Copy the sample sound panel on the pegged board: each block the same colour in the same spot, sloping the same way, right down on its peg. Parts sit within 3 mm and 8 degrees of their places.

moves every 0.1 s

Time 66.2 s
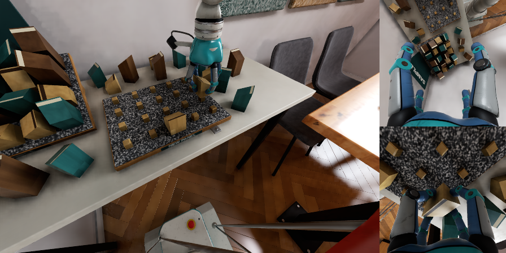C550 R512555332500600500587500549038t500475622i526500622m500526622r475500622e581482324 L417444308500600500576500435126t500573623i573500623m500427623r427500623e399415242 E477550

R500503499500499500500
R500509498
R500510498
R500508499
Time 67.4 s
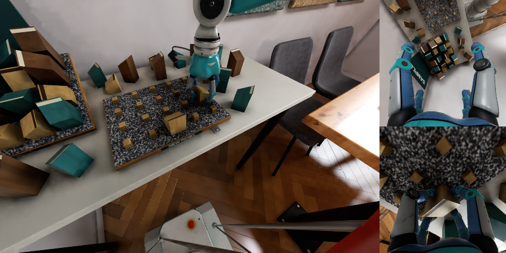C550 R512563332500600500587500549038t500475622i526500622m500526622r475500622e580486324 L417444308500600500576500435126t500573623i573500623m500427623r427500623e399415242 E477550

R501500499t500505498i492500497m500492497r508500497 L519498502
R501499499t500499500i501500500m500501500r499500500 L536498505
R501497499t500498500i502500500m500502500r498500500 L549498507
R501489499t500497500i503500500m500503500r497500500 L559498508
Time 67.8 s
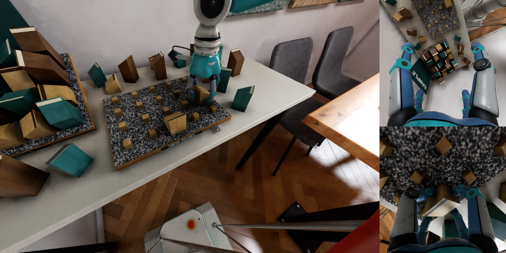C550 R512563332500600500587500549043t500472622i529500622m500528623r473500623e580486324 L434444310500600500576500435126t500573623i573500623m500427623r427500623e406414246 E477550

R501478500t500496500i503500500m500504500r496500500 L562498509
R503462501i503500500m500503500r497500500 L561499508
R509451504500501500500i502500500r496500500 L555499507e541496515
R521455514500503500500t500498500m500502500 L541498505
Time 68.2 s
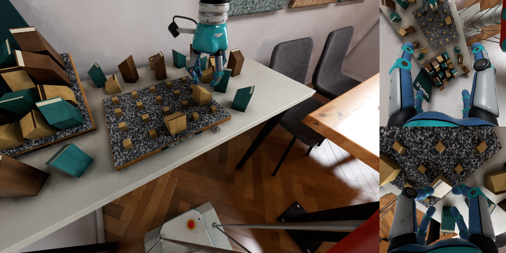C550 R514546334500600500587500548049t500469623i532500622m500531623r469500623e583478325 L458444314500600500576500435126t500573623i573500623m500427623r427500623e422413253 E477550

R534466523500505500500r497500500 L526498503
R544482530500507500500i501500501 L512499501
R549493534500507500500t500499501
R553499535500508500500
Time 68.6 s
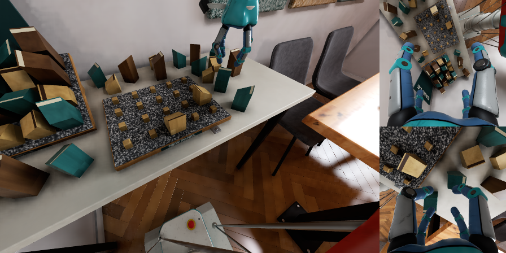C550 R534540347500600500592500540052t500467623i533500623m500533623r467500623e598471322 L463444315500600500576500435126t500573623i573500623m500427623r427500623e428413255 E477550

R553498535500508500500
R550498534500508500500e520491491
R546499532500507500500
R534500523500505500500
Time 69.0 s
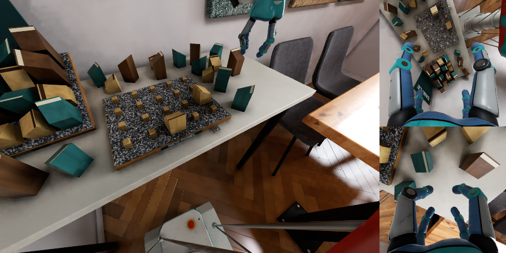C550 R554540362500600500596500529052t500467623i533500623m500533623r467500623e607468317 L463443315500600500576500435126t500573623i573500623m500427623r427500623e428413255 E477550

R522501514500503500500
R510500506
R503499501
R500499499
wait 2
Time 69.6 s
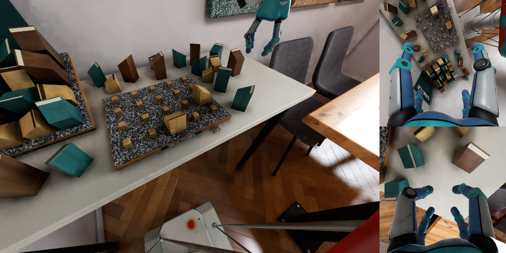C550 R558541364500600500596500527052t500467623i533500623m500533623r467500623e609468316 L463443315500600500576500435126t500573623i573500623m500427623r427500623e428413255 E477550

hold
B500500503
B500500511
B500500524
R499498499 L500498498 B500501537
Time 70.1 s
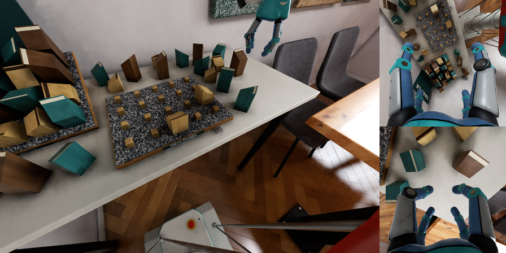C550 R558541364500600500596500527052t500467623i533500623m500533623r467500623e609468316 L463443315500600500576500435126t500573623i573500623m500427623r427500623e428413255 E477550

B500502548
R499499500 L499499499 B500503557
R499500501 B500504566
L499499500 B500506571
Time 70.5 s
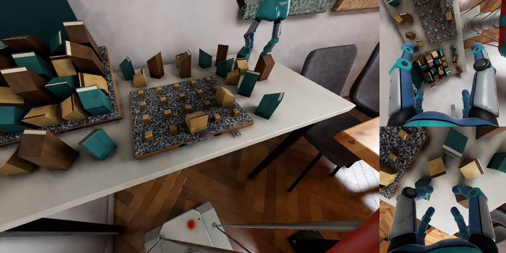C550 R557541364500600500596500527052t500467623i533500623m500533623r467500623e608468317 L463443314500600500576500435126t500573623i573500623m500427623r427500623e428413255 E477550

B500509574
B500511576
B500514575
B500517573
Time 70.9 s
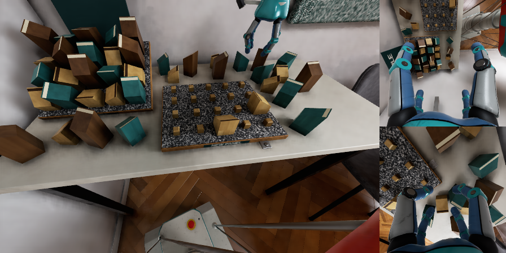C550 R557541364500600500596500527052t500467623i533500623m500533623r467500623e608468317 L463443315500600500576500435126t500573623i573500623m500427623r427500623e428413255 E477550

R500498499 L500499499 B501519570
B502522564
B503524556
B504526545
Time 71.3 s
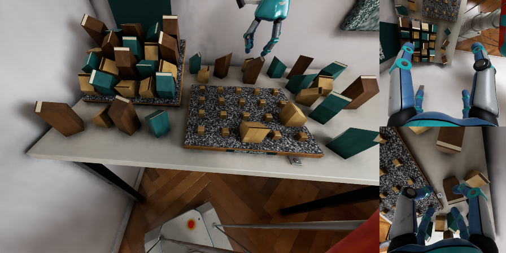C550 R557541364500600500596500527052t500467623i533500623m500533623r467500623e608468317 L463443314500600500576500435126t500573623i573500623m500427623r427500623e428413255 E477550

B504528530
B504529515
R503499498 L503498498
hold
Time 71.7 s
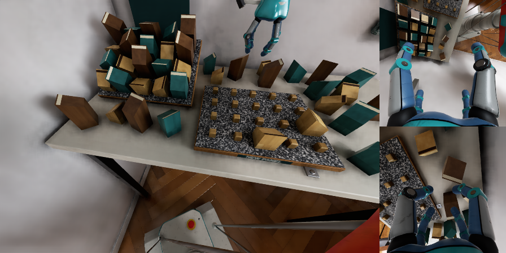C550 R557541364500600499596500527052t500467623i533500623m500533623r467500623e609468316 L463443314500600500576500435126t500573623i573500623m500427623r427500623e428413255 E477550

R501498498
hold
hold
R506499503 B500500500
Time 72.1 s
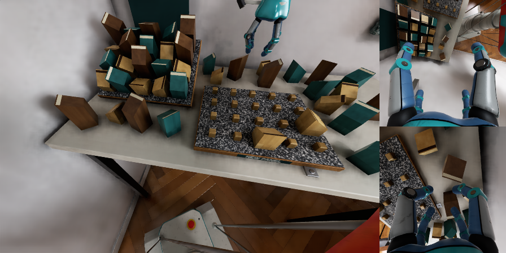C550 R558541364500600500596500527052t500467623i533500623m500533623r467500623e609468316 L463443314500600500576500435126t500573623i573500623m500427623r427500623e428413255 E477550

R515498508
R526497517
R538499527
R542505531500501500500
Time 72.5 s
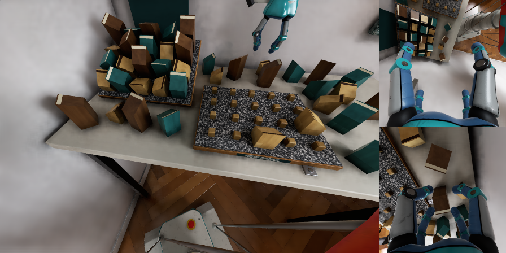C550 R568541372500600500596500527052t500467623i533500623m500533623r467500623e610468316 L463443314500600500576500435126t500573623i573500623m500427623r427500623e428413255 E477550

R541512528
R532523520
R520532512
R509529506
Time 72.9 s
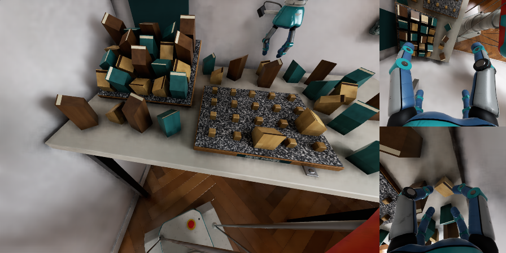C550 R582550381500600499596501527052t500467623i533500623m500533623r467500623e607475317 L463443314500600500576500435126t500573623i573500623m500427623r427500623e428413255 E477550

R503519502
R500509499 L500498498
R500503499
hold
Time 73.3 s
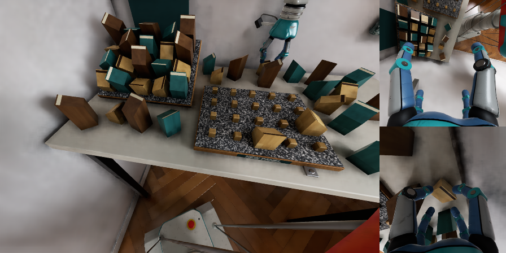C550 R582556382500600500596500527052t500467623i533500623m500533623r467500623e605478317 L463443314500600500576500435126t500573623i573500623m500427623r427500623e428413255 E477550

hold
R500499499
hold
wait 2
R501508498500499500500
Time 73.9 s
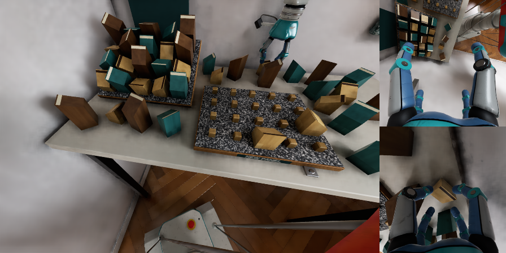C550 R582556382500600500596500527052t500467623i533500623m500533623r467500623e605478317 L463443314500600500576500435126t500573623i573500623m500427623r427500623e428413255 E477550

R501517497500498500500
R501522497
R500521498
R500513499
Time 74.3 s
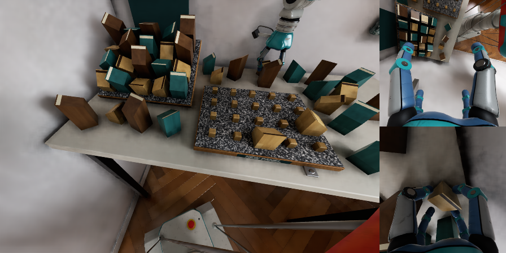C550 R583565381500600500596500528052t500467623i533500623m500533623r467500623e603483317 L463443314500600500576500435126t500573623i573500623m500427623r427500623e428413255 E477550

hold
hold
hold
R500499499t500506500i494500500m500496501r504500501
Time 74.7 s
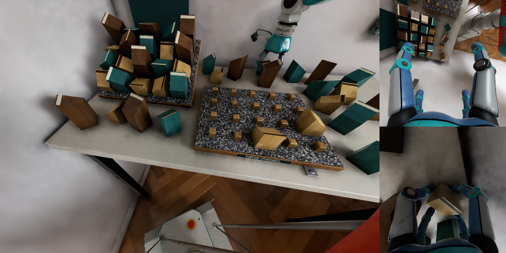C550 R583566381500600500596500528052t500467623i533500623m500533623r467500623e602484317 L463443314500600500576500435126t500573623i573500623m500427623r427500623e428413255 E477550

hold
R501500499t500506500
Rt500504500i495500500m500494500r505500500
Rt500506498i492500498m500492498r508500498
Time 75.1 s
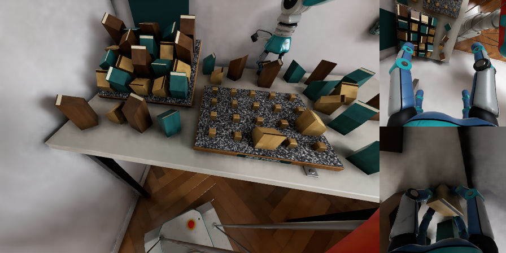C550 R583567381500600500596500528043t500473624i528500624m500529624r471500624e602484317 L463443314500600500576500435126t500573623i573500623m500427623r427500623e428413255 E477550

Rt500515494i479500491m500479491r521500491
Rt500519491i473500487m500473487r526500488
R500495500t500513495i481500492m500481492r518500493
R500484499t500511495i484500493m500483493r516500494
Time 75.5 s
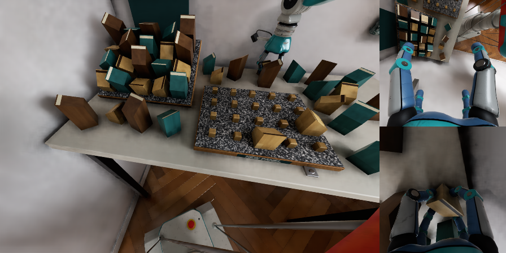C550 R583567381500600500596500528038t500475623i525500623m500527623r474500623e603484317 L463443314500600500576500435126t500573623i573500623m500427623r427500623e428413255 E477550

R500470499t500511496m500484494r515500495
R501454499t500510496i485500494m500485494r514500495
R500443496500501500500
R496441484500503500500
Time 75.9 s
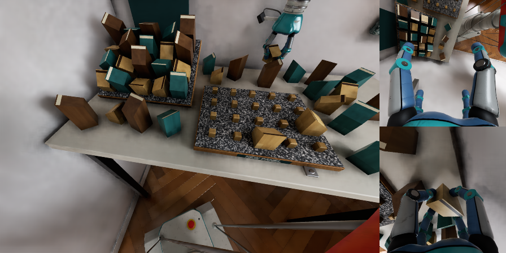C550 R583549380500600500596500528039t500475623i526500623m500527623r473500623e608474316 L463443314500600500576500435126t500573623i573500623m500427623r427500623e428413255 E477550

R492446469500506500500
R488465452500510500500t500511496i484500494m500484494r515500494
R485483438500513500500t500513495i482500493m500482493r518500493
R483495431499515500500t500514494i480500491m500480491r520500491
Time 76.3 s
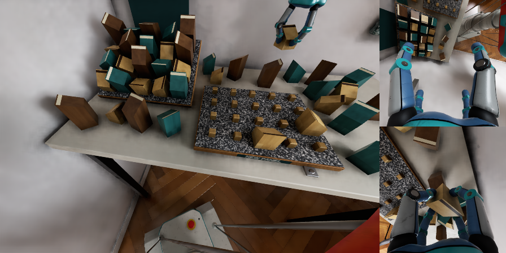C550 R578534362500600501599499515039t500475623i526500623m500527623r473500623e621461307 L463443314500600500576500435126t500573623i573500623m500427623r427500623e428413255 E477550

R482500431499515501500t500515494i479500491m500479491
R482510431500515501500
R483520432499515500500e511496488
R486535442499513500500t500512495i483500493m500482493r516500494e503508498
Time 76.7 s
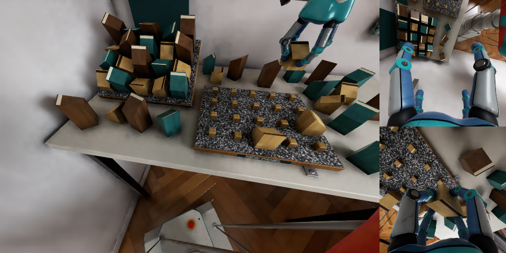C550 R570538333500600501600500493038t500475623i525500623m500527623r474500623e629457299 L463443314500600500576500435126t500573623i573500623m500427623r427500623e428413255 E477550

R488546455499510501500t500510496i485500494m500485494r514500495
R492541472499506501500i486500494m500486495r513500495
R497526488i485500494m500485495r514500495
R499513497
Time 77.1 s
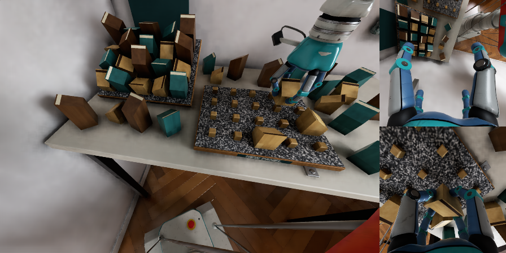C550 R567554320500600500599500483039t500475623i526500623m500527623r473500623e628465301 L463443314500600500576500435126t500573623i573500623m500427623r427500623e428413255 E477550

R500505499m500485494
hold
hold
hold
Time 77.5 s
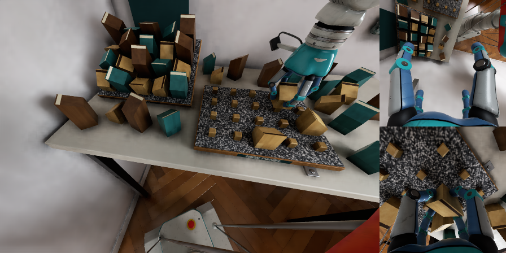C550 R567555320500600500599500483039t500475623i526500623m500527623r473500623e627466301 L463443314500600500576500435126t500573623i573500623m500427623r427500623e428413255 E477550

R500502499
R501506499
R501508500
R501509500
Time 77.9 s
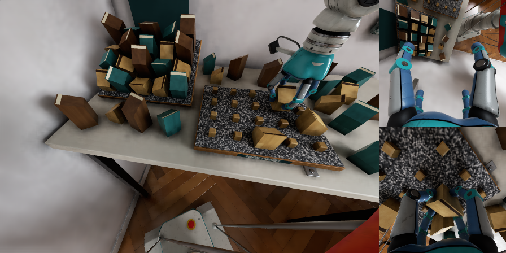C550 R567558320500600500599500483039t500475623i526500623m500527623r473500623e627468302 L463443314500600500576500435126t500573623i573500623m500427623r427500623e428413255 E477550

R500509499
R500509499
R500508500501501500500
R500505500
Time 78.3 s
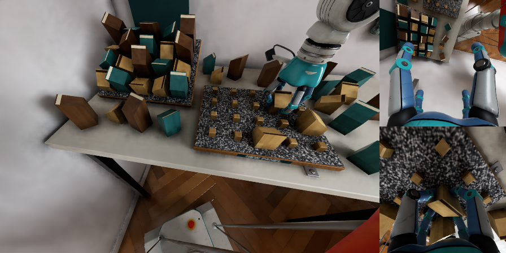C550 R567562320500600500598500483039t500475623i525500623m500527623r473500623e626470302 L463443314500600500576500435126t500573623i573500623m500427623r427500623e428413255 E477550

R500502499t500511495i484500493m500483494r516500494
Rt500514494i480500491m500480492r519500492
Rt500515493i478500489m500477490r522500490
Rt500517492i475500488m500474488r524500489
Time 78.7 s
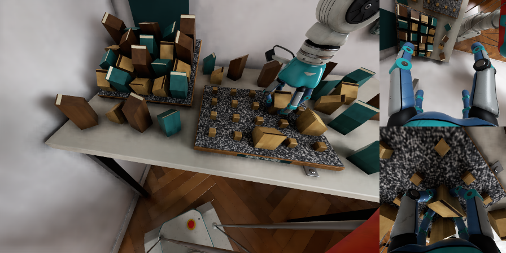C550 R567562320500600500598500482038t500475622i525500622m500527623r474500622e626471302 L463443314500600500576500435126t500573623i573500623m500427623r427500623e428413255 E477550

Rt500514494i480500491m500479491r519500492
Rt500505499i493500498m500493498r507500498
Rt500499500i501500500m500501500r499500500 L501499500
R501500499t500498500i502500500m500502500r498500500
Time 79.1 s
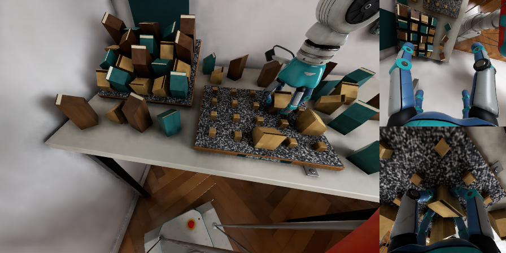C550 R567562320500600500598500482040t500475623i526500623m500528623r473500622e626471303 L463443314500600500576500435126t500573623i573500623m500427623r427500623e428413255 E477550

R501498499t500497500i503500500m500503500r497500500
R501488499t500496500i504500500m500504500r496500500
R501477500t500494500i505500500m500505500r495500500
R504466502500499500500m500503500r497500500
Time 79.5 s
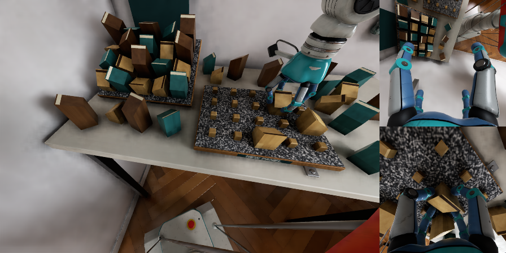C550 R567558320500600500598500482049t500470623i530500623m500532623r469500623e627468301 L463443314500600500576500435126t500573623i573500623m500427623r427500623e428413255 E477550

R511463505500497500500
R526475513500495500500
R541489521499492500500
R552497527499490500500
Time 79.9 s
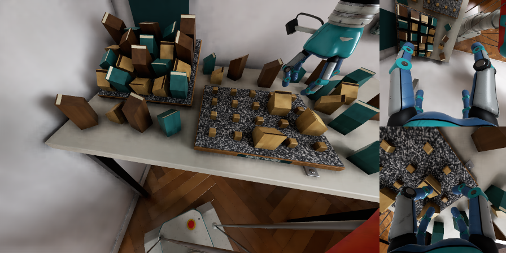C550 R577548325500600500599500490053t500467623i533500623m500533623r467500623e632458295 L463443314500600500576500435126t500573623i573500623m500427623r427500623e428413255 E477550

R557498530500488500500
R559499530500488500500
R557499530500488500500
R549499525500490500500
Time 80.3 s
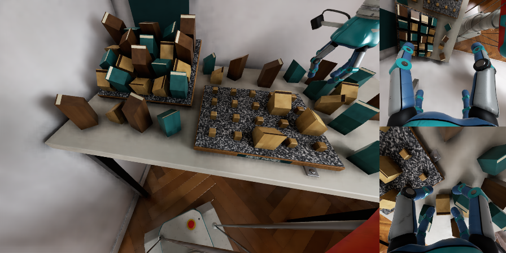C550 R602548338500600499600500506053t500467623i533500623m500533623r467500623e636453289 L463443314500600500576500435126t500573623i573500623m500427623r427500623e428413255 E477550

R537499519501492499500
R521504511501495499500
R509508504
R503507500
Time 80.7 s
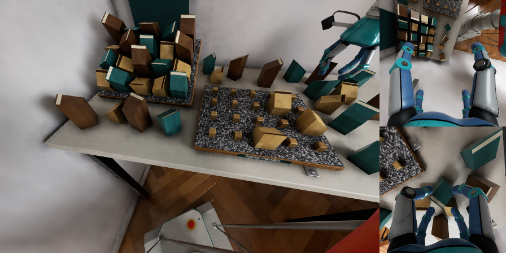C550 R613550344500600500599500514053t500467623i533500623m500533623r467500623e636455289 L463443314500600500576500435126t500573623i573500623m500427623r427500623e428413255 E477550

R500503499
hold
hold
R500499500
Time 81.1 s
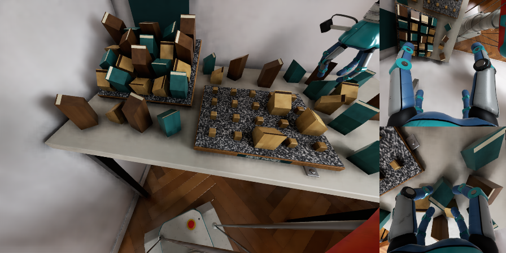C550 R612551344500600500599500514053t500467623i533500623m500533623r467500623e636455289 L463443314500600500576500435126t500573623i573500623m500427623r427500623e428413255 E477550

hold
hold
hold
R502508498e498502504
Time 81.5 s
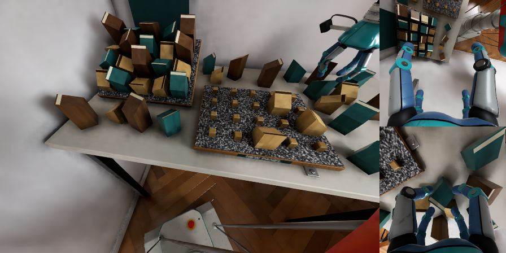C550 R612551344500600500599500514053t500467623i533500623m500533623r467500623e636455289 L463443314500600500576500435126t500573623i573500623m500427623r427500623e428413255 E477550

R504518498e497505506
R503522499500501500500e497510507
R501522499
R500513499500500500500
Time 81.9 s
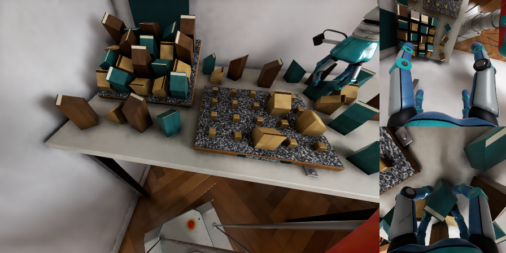C550 R614560344500600500599500513053t500467623i533500623m500533623r467500623e634459292 L463443314500600500576500435126t500573623i573500623m500427623r427500623e428413255 E477550

hold
hold
R500499500t500503500i497500500m500497500r503500500
Rt500504500i496500500m500496500r504500500
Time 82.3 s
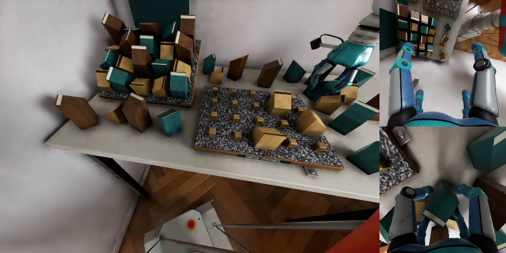C550 R613561344500600500599500514053t500467623i533500623m500533623r468500623e634460293 L463443314500600500576500435126t500573623i573500623m500427623r427500623e428413255 E477550

R500500499
R500500499t500504500i496500500m500496500r504500500
Rt500504500i496500500m500496500r504500500
Rt500504500i496500500m500496500
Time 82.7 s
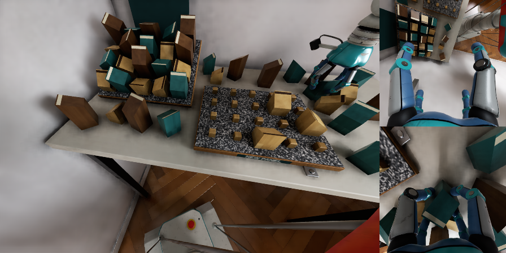C550 R613562344500600500599500514043t500472623i528500623m500529623r472500623e634460293 L463443314500600500576500435126t500573623i573500623m500427623r427500623e428413255 E477550

R501498499t500499500i500500501m500500501r500500501
R499495499500499500500t500511496i484500494m500484494r516500494
R493485498500494500500t500522489i469500483m500469483r531500483
R484474497500487500500t500527485i463500476m500463476r538500476
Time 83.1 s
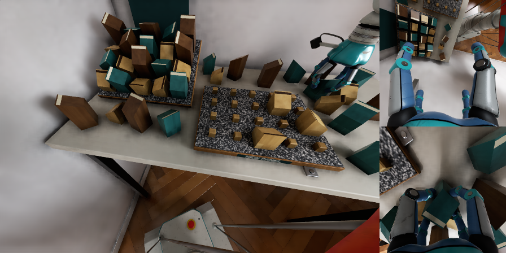C550 R612559343500600500599500517039t500474622i526500622m500526622r474500622e634459292 L463443314500600500576500435126t500573623i573500623m500427623r427500623e428413255 E477550

R470469493500475500500t500525487i465500479m500466479r535500479
R458473490500465500500t500524488i467500480m500467481r533500480
R451484489500460500500t500523488
R448494489500458500500
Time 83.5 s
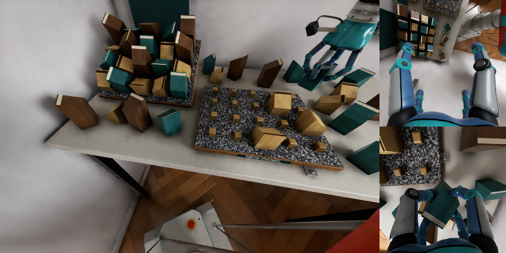C550 R596549340500600500580500560038t500475622i525500622m500526622r474500622e634456292 L463443314500600500576500435126t500573623i573500623m500427623r427500623e428413255 E477550

R448499489500457499500
R449499490500458500500
R457498491500464500500
R465498492500472500500
